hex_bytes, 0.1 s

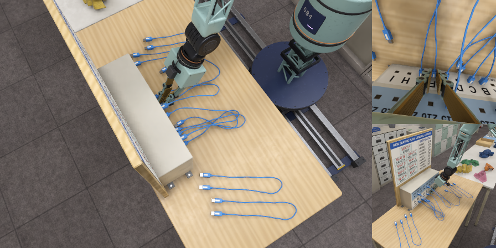R -109 1024 457, -42 87 -25, 51 0 -86, 15. Camera 1093, -2 94 33, 100 2 0

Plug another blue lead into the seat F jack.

7D67FD816800800800FFF
